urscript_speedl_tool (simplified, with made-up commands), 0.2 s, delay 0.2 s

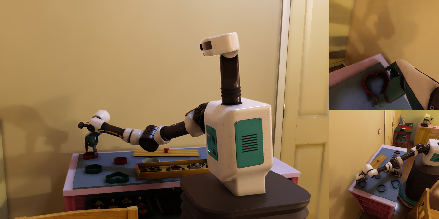R -398 493 1639, 0 100 -1, -61 1 79, 63, tips 15 -6 124, 15 100 126, 6 44 74, -10 40 66, -22 39 60. Base. Camera 532, 0 16 99, 100 0 0

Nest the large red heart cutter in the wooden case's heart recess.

speedl(in_tool([-0.001, 0.002, 0.000, 0.00, 0.00, 0.00]), a=5)
rq_move(87)
set_thumb([0.000, 0.000, 0.000])
set_index([0.000, 0.000, 0.000])
set_middle([0.000, 0.000, 0.000])
set_ring([0.000, 0.000, 0.000])
set_little([0.000, 0.000, 0.000])
set_base([0.000, 0.000, 0.00])
